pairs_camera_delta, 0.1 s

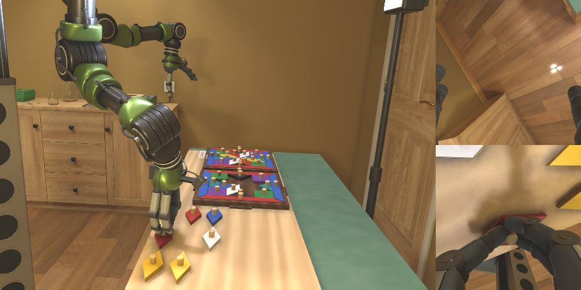R -112 179 818, -7 99 15, -32 12 -94, 1, tips 0 -9 146, 12 5 145, -12 14 147. L -159 -261 1646, 30 78 56, -63 60 -49, 126, tips 0 75 145, 12 -74 147, -12 -74 147. Base. Camera 427, 4 -97 -25

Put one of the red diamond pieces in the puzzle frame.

R: position x=+0 y=+0 z=+0 grip=-1 thumb thumb_x=+0 thumb_y=+4 thumb_z=-1 index index_x=+0 index_y=+0 index_z=-1 middle middle_x=+0 middle_y=-8 middle_z=-2 | L: position x=+0 y=+0 z=+0 rotation rx=+0.0 ry=+0.0 rz=-0.1 | base forward=+0 left=+0 turn_left=+0.0
